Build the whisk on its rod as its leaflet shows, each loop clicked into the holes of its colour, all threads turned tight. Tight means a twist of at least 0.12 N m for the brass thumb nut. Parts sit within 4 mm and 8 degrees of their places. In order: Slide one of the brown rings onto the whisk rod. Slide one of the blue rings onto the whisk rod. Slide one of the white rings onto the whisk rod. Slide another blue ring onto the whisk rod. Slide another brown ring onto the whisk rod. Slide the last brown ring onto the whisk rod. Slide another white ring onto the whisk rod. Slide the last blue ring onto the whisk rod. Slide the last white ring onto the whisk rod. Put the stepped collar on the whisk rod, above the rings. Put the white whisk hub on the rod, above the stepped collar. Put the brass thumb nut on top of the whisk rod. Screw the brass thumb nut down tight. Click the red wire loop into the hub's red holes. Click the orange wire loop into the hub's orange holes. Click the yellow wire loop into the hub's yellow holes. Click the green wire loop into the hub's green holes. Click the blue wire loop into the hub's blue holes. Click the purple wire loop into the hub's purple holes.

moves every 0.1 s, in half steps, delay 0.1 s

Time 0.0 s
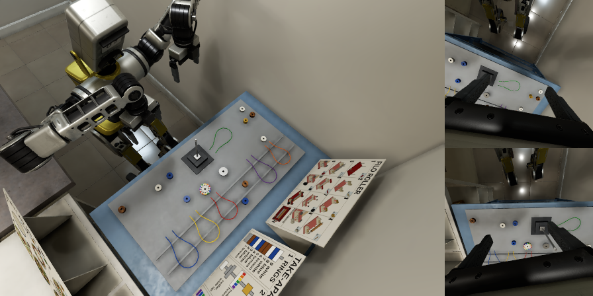C564 R444676354500600500555500584110e387634311 L475664413500600500554500584110e477628482

hold
R500494500 L500494500
R500482500e500482500 L500482500e500482500
R500466500e500464500 L500466500e500464500
R500454500e500456500 L500454500e500456500
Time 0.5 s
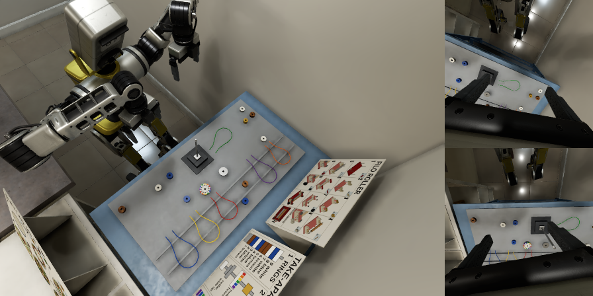C564 R444671354500600500555500584110e387630311 L475659413500600500554500584110e477624482

R500450500e500456502 L500450500e498456498
R500454500e500458502 L500454500e498458498
R500460500e500462500 L500460500e500460500
R500464500e500462498 L500464500e502462500
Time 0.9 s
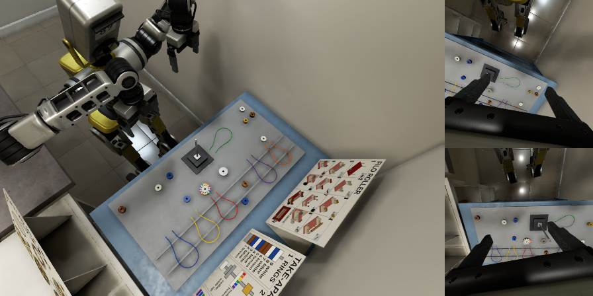C564 R444661354500600500555500584110e387620312 L475649413500600500554500584110e477615482

R500474500e501464496 L500474500e504464503
hold
hold
hold
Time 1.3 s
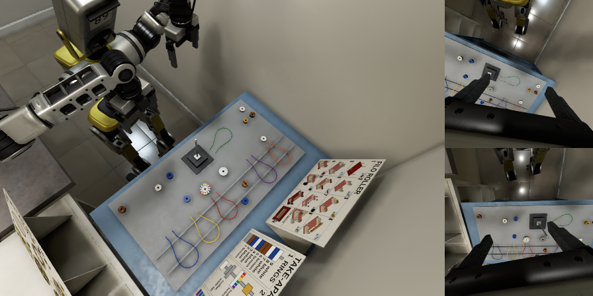C564 R444658354500600500555500584110e387616311 L475646413500600500554500584110e478610482

hold
hold
B500500499
B500500494
B500500486
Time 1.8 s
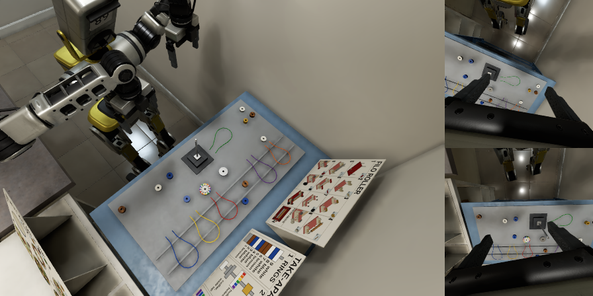C564 R443658353500600500555500583110e386616311 L475646412500600500555500583110e478610482

B500500476
B500500466
B500500456
R498500500 L498500498 B500500448
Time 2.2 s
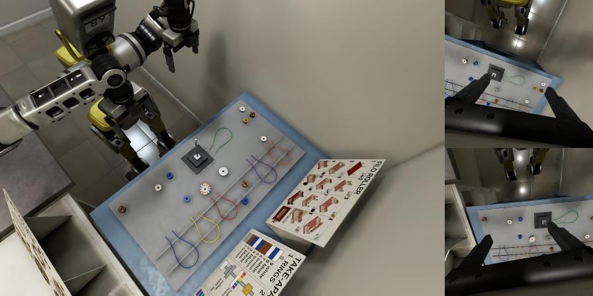C564 R436658348500600500563500577110e375616312 L473646404500600500563500577110e484610473

B500500442
B500500436
B500500431
B500500427
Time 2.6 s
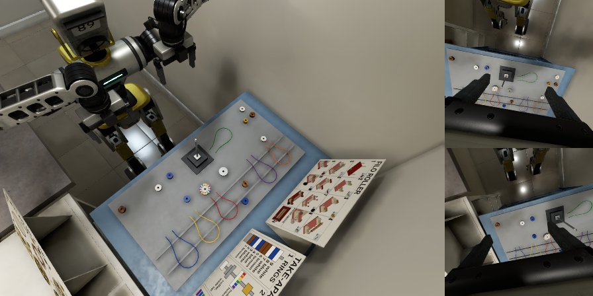C564 R421658340500600500577500563110e354616317 L469646387500600500577500564110e492610453

R498500500 B500500424
B500500422
B500500421
B500500422
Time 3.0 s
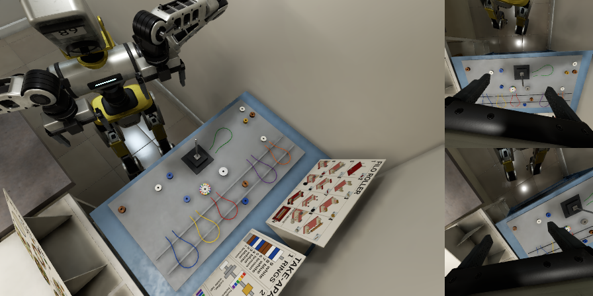C564 R401658335500600500590500543110e330616328 L458646369500600500590500543110e497610427

B500500425
B500500429
B500500433
B500500438
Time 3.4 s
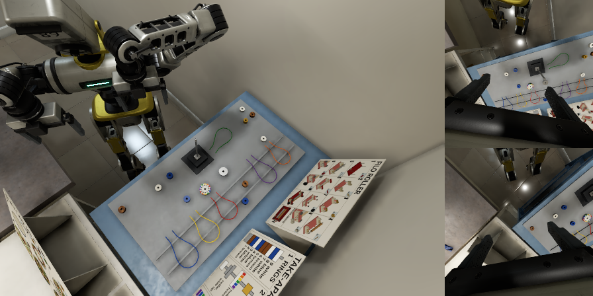C564 R382658335500600500598500522110e311616344 L445646355500600500598500522110e496610403

B500500445
B500500453
B500500461
R502500498 L502500500 B500500470
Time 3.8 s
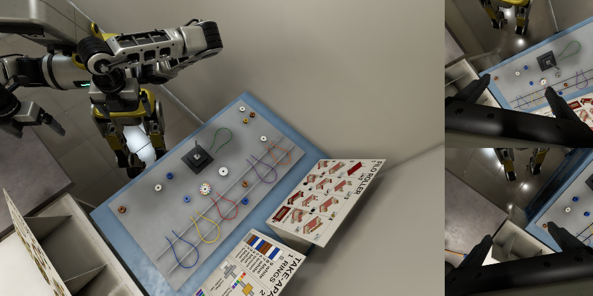C564 R369658337500600500600500507110e301616357 L435646348500600500600500507110e492610387

B500500480
B500500490
L502500500 B496500497
B483500500
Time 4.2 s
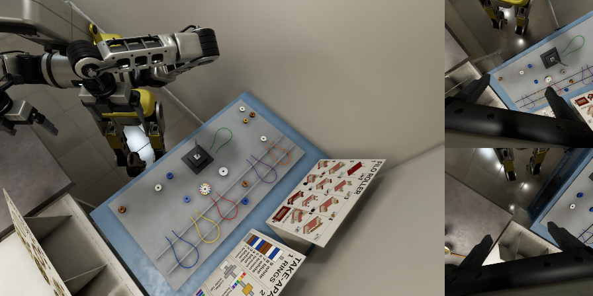C564 R366658338500600500600500503110e299616361 L432646346500600500600500503110e491610384

B468500501
B459500500
B460500500
B470500500
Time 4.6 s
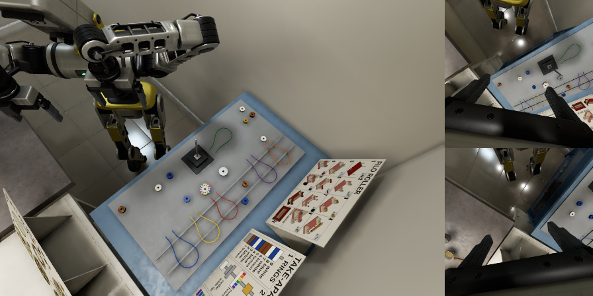C564 R366657355500600500600500503110e298616376 L432646363500600500600500503110e491610400

R501502494 B486500500
B498500505
B503500515
B502500527
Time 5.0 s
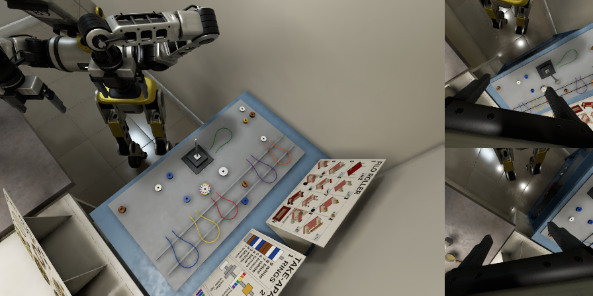C564 R367658357500600500600500505110e300616378 L433646367500600500600500505110e492610405

R502498502 B500500537
R502498502 B500500547
L502500502 B500500556
B500500563
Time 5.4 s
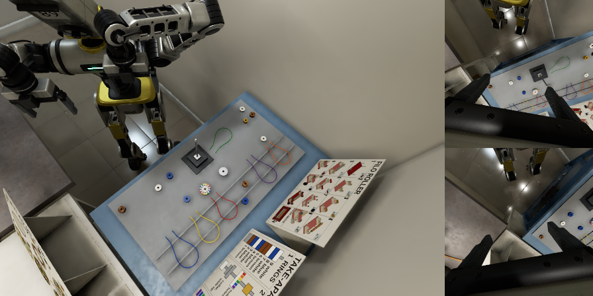C564 R379658354500600500598500519110e309616366 L443646374500600500598500519110e495610420

R502500500 B499500569
B499500573
B500500575
B500500576
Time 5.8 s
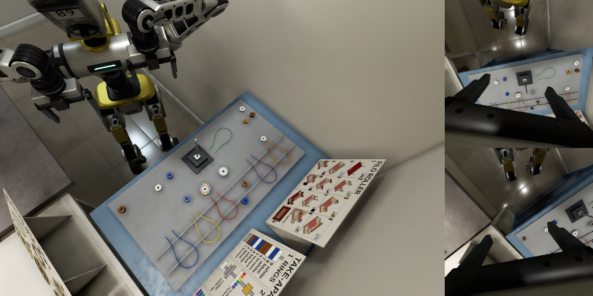C564 R399658355500600500591500541110e328616350 L457646388500600500591500541110e497610444

B500500575
B500500572
B500500567
B500500560
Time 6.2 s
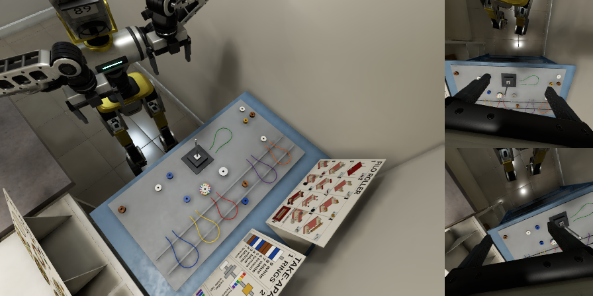C564 R417658359500600500580500560110e349616339 L467646404500600500580500560110e493610469

B500500552
B500500544
B500500534
L500500498 B500500523
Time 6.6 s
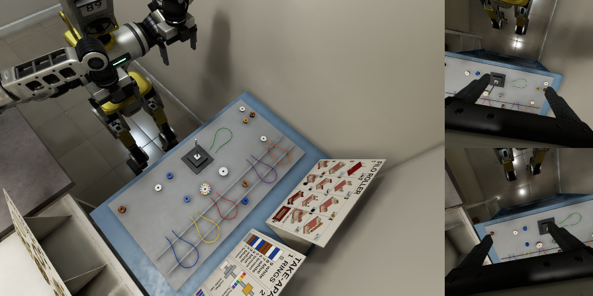C564 R428658364500600500571500570110e364616334 L471646415500600500571500571110e488610483

R498500498 B500500511
L498500498 B505500503
B518500499
B534500499
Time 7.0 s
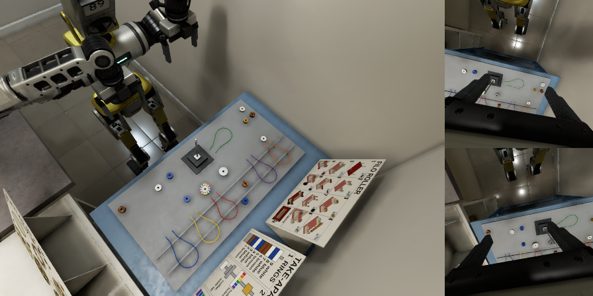C564 R431657363500600500570500572110e368616331 L472645415500600499569500572110e490610482

B545500500
B547500501
B540500501
B526500500
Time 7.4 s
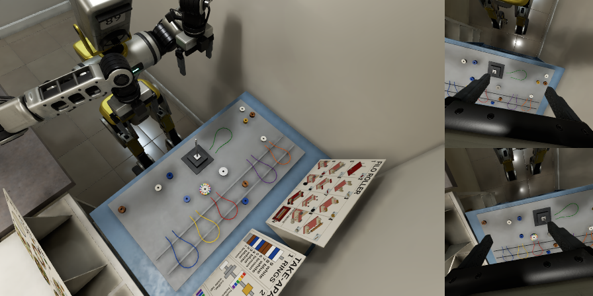C564 R446658348500600500570500572110e382616318 L488646400500600500569500572110e503610469

B510500500
R495498505
hold
hold
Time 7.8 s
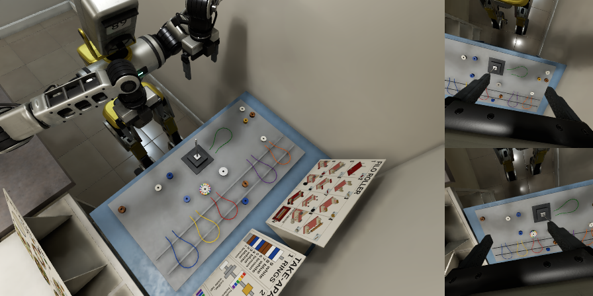C564 R447657347500600500569500572110e384616316 L489646400500600500569500572110e505610467

hold
hold
hold
hold
